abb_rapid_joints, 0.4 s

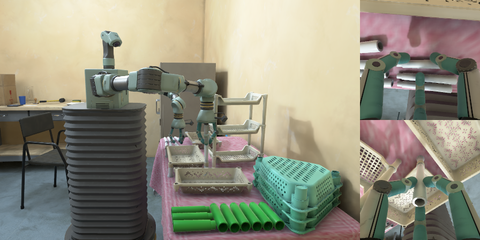R joints 98 49 -105 88 -115 97 -11, 541 -329 160, 1 -1 -100, -94 -34 -1, 11, tips 0 -14 144, 12 7 145, -11 7 145. L joints 81 38 -106 116 -132 89 6, 413 162 33, 0 0 -100, 66 -75 0, 40, tips 0 28 147, 24 -14 146, -24 -14 146. Torso joints 313. Base. Camera 410 -1449 459, 1 98 -17, 100 -1 1
T_ROB_R: MoveAbsJ [98.2,48.9,-105.0,88.3,-115.0,97.3,-11.3], vmax, fine, tool0;
T_ROB_R: g_MoveTo 11.4;
T_ROB_R: Set_thumb [0.0,-13.6,144.4];
T_ROB_R: Set_index [11.8,7.4,144.8];
T_ROB_R: Set_middle [-11.5,7.1,144.8];
T_ROB_L: MoveAbsJ [81.4,38.1,-105.7,116.2,-132.1,88.6,6.3], vmax, fine, tool0;
T_ROB_L: g_MoveTo 39.7;
T_ROB_L: Set_thumb [0.0,28.0,146.8];
T_ROB_L: Set_index [23.8,-14.2,146.2];
T_ROB_L: Set_middle [-24.3,-13.9,146.5];
Set_torso [313.0];
Set_base [0.0,0.0,0.0];

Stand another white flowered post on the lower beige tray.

T_ROB_R: MoveAbsJ [95.6,48.6,-105.0,87.4,-115.2,95.2,-10.6], vmax, fine, tool0;
T_ROB_R: g_MoveTo 35.9;
T_ROB_R: Set_thumb [0.0,18.5,121.1];
T_ROB_R: Set_index [-26.1,-16.4,106.2];
T_ROB_R: Set_middle [25.6,-15.6,107.1];
T_ROB_L: MoveAbsJ [79.7,37.5,-106.0,114.5,-133.0,87.4,6.5], vmax, fine, tool0;
T_ROB_L: g_MoveTo 40.0;
T_ROB_L: Set_thumb [0.0,27.6,146.4];
T_ROB_L: Set_index [23.8,-14.4,146.2];
T_ROB_L: Set_middle [-24.4,-13.8,146.4];
